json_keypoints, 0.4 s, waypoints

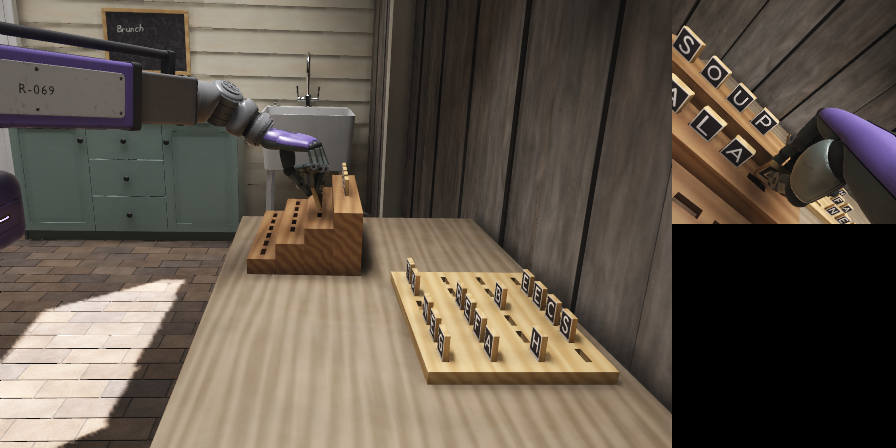R 532 491 144, 33 -10 -94, 94 5 33, 4, tips 15 36 123, 22 55 121, 4 55 123, -9 31 78, -18 32 70. Base. Camera 526 -543 382, 5 96 -29, 100 -4 3
{"arm": {"points": [492.3, 502.9, 256.1, 520.6, 490.0, 139.6, 543.3, 491.2, 147.4], "thumb": [15.0, 35.8, 122.9], "index": [21.6, 54.9, 121.1], "middle": [3.5, 54.6, 123.2], "ring": [-8.8, 31.3, 77.9], "little": [-18.2, 32.2, 70.2]}, "base": [0.0, 0.0, 0.000]}

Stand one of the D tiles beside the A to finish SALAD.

{"arm": {"points": [501.3, 503.7, 255.1, 525.0, 489.8, 137.9, 544.2, 490.7, 143.4], "thumb": [14.5, 44.4, 119.9], "index": [21.2, 51.1, 120.7], "middle": [4.0, 50.0, 121.1], "ring": [-8.9, 31.2, 76.9], "little": [-17.9, 32.5, 70.9]}, "base": [-0.1, 0.0, 0.000]}
